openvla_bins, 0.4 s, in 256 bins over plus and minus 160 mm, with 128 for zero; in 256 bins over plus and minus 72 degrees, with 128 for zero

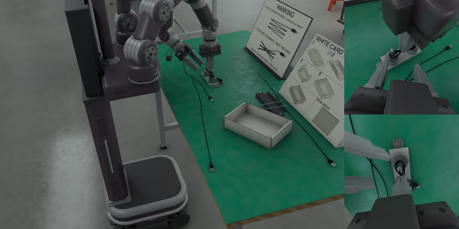R 189 -233 1689, 7 82 57, 95 -22 21, 0. L 130 -250 1713, 72 69 9, -42 53 -73, 60. Base. Camera 838, -7 -82 -56

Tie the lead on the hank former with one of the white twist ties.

128 128 128 134 198 176 0 126 126 129 129 130 129 163 128 128 128
